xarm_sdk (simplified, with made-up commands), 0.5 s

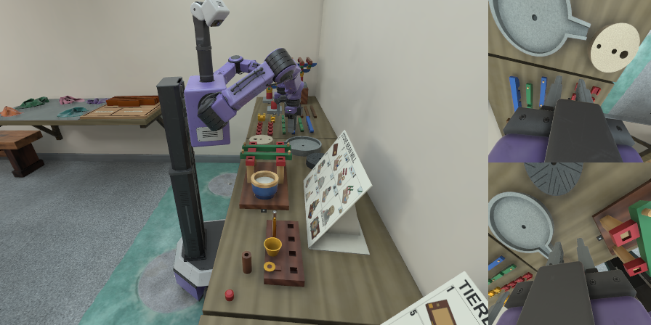R 464 12 955, -1 -1 -100, -59 -81 1, 30. L 471 245 962, 0 0 -100, -99 17 0, 30. Base. Camera 96 -1181 1434, 8 88 -47, 99 -12 -4
right.set_servo_cartesian([464.4, 11.9, 954.5, 179.2, -0.1, -36.0])
right.set_gripper_position(267)
left.set_servo_cartesian([471.3, 245.0, 962.3, 179.8, 0.1, -99.6])
left.set_gripper_position(271)
base.move(0.0, 0.0, 0.0)

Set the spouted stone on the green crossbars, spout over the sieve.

right.set_servo_cartesian([495.2, 65.7, 858.1, 180.1, -0.2, -49.3])
left.set_servo_cartesian([559.4, 218.0, 926.7, 180.2, 0.3, -74.0])
base.move(0.1, 0.0, 0.0)
